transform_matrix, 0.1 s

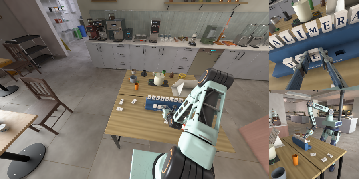R 530 -83 80, 84 3 -54, -1 -100 -6, 31. Base. Camera 1 146 821, 70 9 -71, 13 -99 0
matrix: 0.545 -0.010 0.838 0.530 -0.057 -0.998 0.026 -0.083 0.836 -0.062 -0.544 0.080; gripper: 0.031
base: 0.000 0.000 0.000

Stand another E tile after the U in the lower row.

matrix: 0.528 -0.011 0.849 0.528 -0.053 -0.998 0.019 -0.084 0.848 -0.055 -0.528 0.076; gripper: 0.021
